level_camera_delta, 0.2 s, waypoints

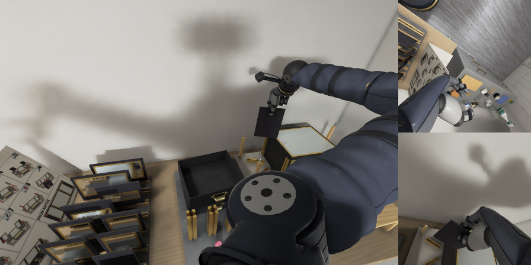R 299 370 650, -1 100 -1, 21 1 98, 1, tips 16 38 124, 24 54 126, 7 54 125, -10 43 56, -22 42 51. L -625 271 52, -99 14 8, -14 -99 1, 36, tips 15 -21 124, 24 -73 125, 7 -72 125, -10 -40 66, -21 -39 59. Base. Head -60 36. Camera 686, 0 59 81, 100 0 0

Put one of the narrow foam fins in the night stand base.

R501541502501503499499t502509497i499496498m500496498r500499500l501500500 L500500500500500500499t500500500r500500500l500500499 B500500500
